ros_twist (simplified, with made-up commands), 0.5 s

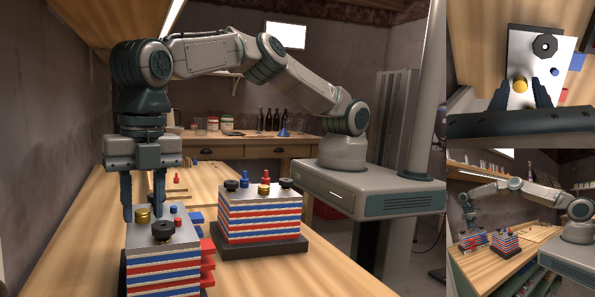R 679 316 1002, 0 0 -100, -98 -21 0, 36. Base. Camera 680 756 1180, -28 -95 -17, -96 28 4

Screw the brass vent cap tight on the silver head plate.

twist: {linear: {x: -0.001, y: 0.002, z: 0.000}, angular: {x: 0.00, y: 0.00, z: 1.97}}
gripper: {position: 0.036}
cmd_vel: {linear: {x: 0.000, y: 0.000}, angular: {z: -0.002}}
